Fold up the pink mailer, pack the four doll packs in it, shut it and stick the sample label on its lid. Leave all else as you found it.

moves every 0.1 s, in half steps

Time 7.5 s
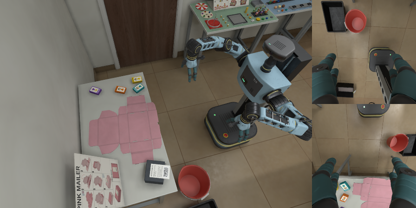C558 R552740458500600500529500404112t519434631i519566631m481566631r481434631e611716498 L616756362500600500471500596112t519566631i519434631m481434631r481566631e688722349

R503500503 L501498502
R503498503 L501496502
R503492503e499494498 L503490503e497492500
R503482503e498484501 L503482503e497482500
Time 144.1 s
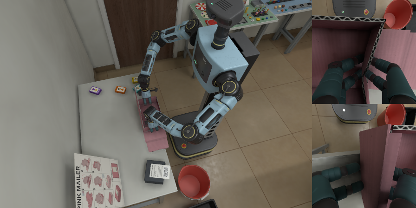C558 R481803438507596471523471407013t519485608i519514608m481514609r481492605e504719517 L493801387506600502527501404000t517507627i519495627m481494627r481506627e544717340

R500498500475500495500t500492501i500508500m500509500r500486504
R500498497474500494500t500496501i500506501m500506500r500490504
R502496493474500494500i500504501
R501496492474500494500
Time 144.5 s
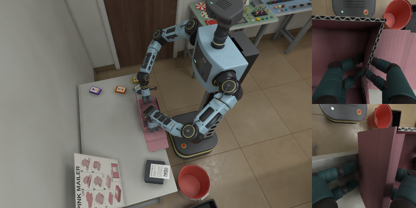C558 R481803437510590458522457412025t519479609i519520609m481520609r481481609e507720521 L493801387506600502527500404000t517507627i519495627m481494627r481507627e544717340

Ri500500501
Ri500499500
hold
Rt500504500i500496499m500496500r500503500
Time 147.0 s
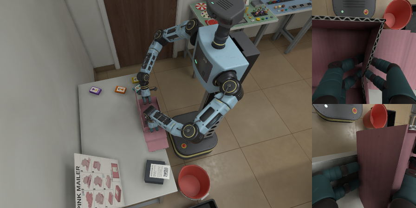C558 R481804436510587452521451416014t519486609i519515609m481515609r481485610e508721522 L493801387506600502527500404000t517507627i519495627m481494627r481506627e543717340

Ri500497499
R500524500i500497499
R502528499
Rm500498499
Ri500497500
Ri500497500m500498499
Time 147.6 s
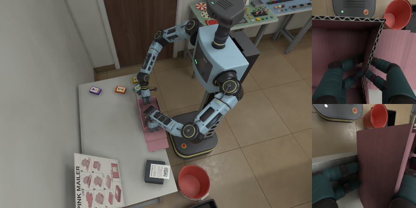C558 R481805436510587452521451415013t519486609i519514609m481514609r481485609e508722521 L494801387506600502527500404000t517507627i519495627m481494627r481506627e543717340

Rt500499500m500498499
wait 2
R501514502t500500501
R501506502t500494501i500503500m500504500r500495500
R500504500t500493501i500504500m500506500r500494500
Rt500493500i500505500m500506500
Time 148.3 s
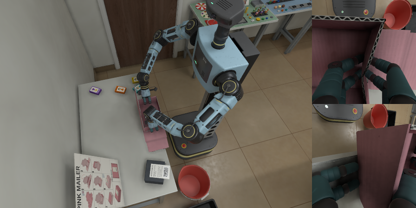C558 R481805436511587452521451415018t519483609i519516609m481517609r481483609e508722522 L493801387506600502527500404000t517507627i519495627m481494627r481506627e544717340

R502506499i500504500m500505500r500496500
Rt500495501i500503499
R502506499499500498500t500496502m500502500r500497501
Rt500490503i500507500m500505501r500491502
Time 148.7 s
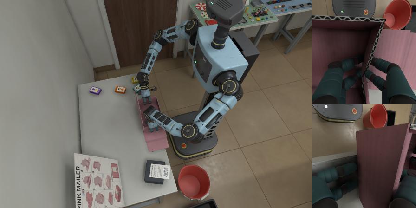C558 R481805436511587452521451416024t519480607i519520609m481521609r481481608e508722522 L493801387506600502527500404000t517507627i519495627m481494627r481506627e544717340

R501500502t500489503i500508500m500504501r500490502
R501496502t500489503i500505501r500490502
R501492502t500491503i500501501r500491502
R500486500t500492503
